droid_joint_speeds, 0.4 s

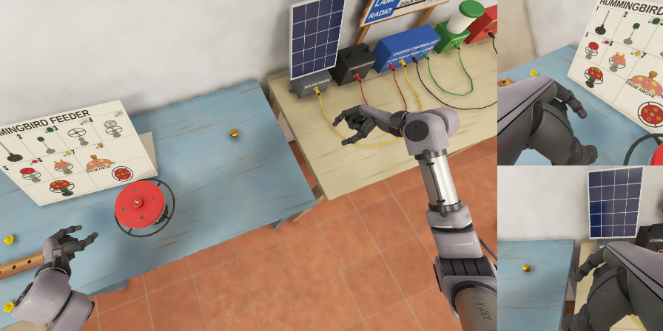R joints 10 37 102 66 -71 23, 520 -331 227, -9 62 -78, 99 0 -11, 32, tips 15 14 125, 23 78 126, 5 44 74, -11 40 66, -27 38 59. L joints -41 44 117 -10 -45 126, 351 448 137, 50 -32 -80, -39 -91 12, 25, tips 16 -19 125, 23 -74 126, 5 -44 74, -11 -40 66, -27 -38 59. Torso joints 618. Base. Camera 215 -8 855, 36 -5 -93, -15 -99 0

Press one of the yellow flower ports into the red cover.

[0.00, 0.00, 0.00, 0.00, 0.00, 0.00, 0.67, 0.000, 0.000, 0.000, 0.000, 0.000, 0.000, 0.000, 0.000, 0.000, 0.000, 0.000, 0.000, 0.000, 0.000, 0.000, -0.09, 0.13, -0.08, -0.06, 0.12, 0.21, 0.74, 0.000, 0.000, 0.000, 0.000, 0.000, 0.000, 0.000, 0.000, 0.000, 0.000, 0.000, 0.000, 0.000, 0.000, 0.000, 0.000, 0.000, 0.000, 0.000]
